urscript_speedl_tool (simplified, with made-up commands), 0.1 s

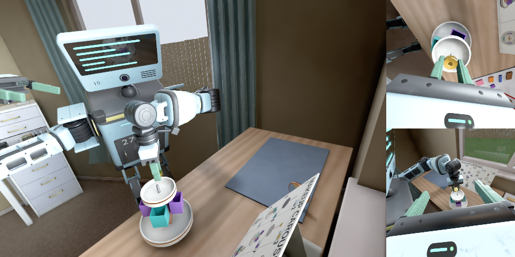R -430 43 468, 94 34 1, 3 -6 -100, 110. L -166 343 457, 0 100 1, 14 1 -99, 31. Base. Camera 589, -6 40 91, 99 14 0

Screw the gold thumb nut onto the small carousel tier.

right: speedl(in_tool([0.000, 0.000, 0.000, 0.00, 0.00, 0.00]), a=5)
right: rq_move(0)
left: speedl(in_tool([-0.020, 0.000, 0.073, 0.00, 0.00, 0.00]), a=5)
left: rq_move(253)
set_base([0.000, 0.000, 0.00])
